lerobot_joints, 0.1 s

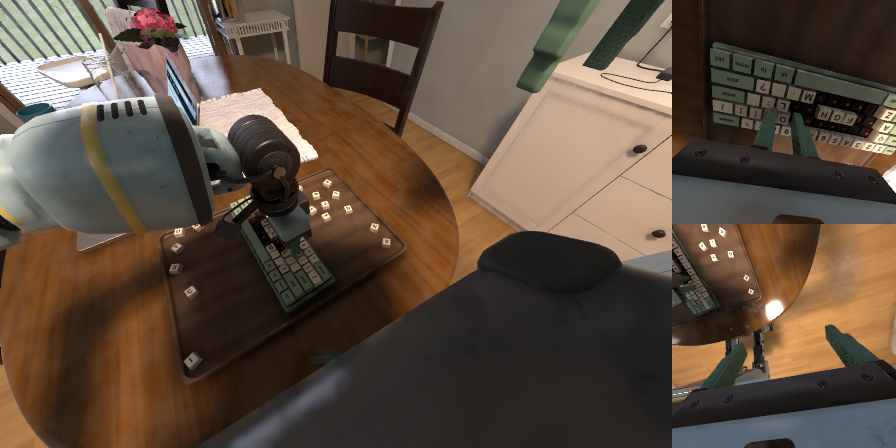R joints 47 128 19 115 -42 100 -149, 330 -373 346, 0 0 -100, 0 -100 0, 110. L joints 135 0 -104 88 -78 77 2, 464 -72 52, 0 0 -100, 99 11 0, 22. Torso joints 299. Base. Camera 212 -36 427, 53 -29 -79, -48 -88 0
{"right_j1.pos": 46.6, "right_j2.pos": 127.6, "right_j3.pos": 18.8, "right_j4.pos": 114.5, "right_j5.pos": -42.1, "right_j6.pos": 99.7, "right_j7.pos": -149.0, "right_grip.pos": 100, "left_j1.pos": 135.0, "left_j2.pos": 0.1, "left_j3.pos": -103.9, "left_j4.pos": 88.1, "left_j5.pos": -78.2, "left_j6.pos": 77.0, "left_j7.pos": 1.7, "left_grip.pos": 20, "t1.pos": 298.7, "forward.pos": 0.0, "left.pos": 0.0, "turn_left.pos": 0.0}

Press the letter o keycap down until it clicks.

{"right_j1.pos": 46.7, "right_j2.pos": 127.6, "right_j3.pos": 18.8, "right_j4.pos": 114.5, "right_j5.pos": -42.1, "right_j6.pos": 99.7, "right_j7.pos": -149.0, "right_grip.pos": 100, "left_j1.pos": 135.2, "left_j2.pos": -0.4, "left_j3.pos": -103.5, "left_j4.pos": 87.4, "left_j5.pos": -77.8, "left_j6.pos": 77.5, "left_j7.pos": 1.6, "left_grip.pos": 29, "t1.pos": 298.8, "forward.pos": 0.0, "left.pos": 0.0, "turn_left.pos": 0.0}
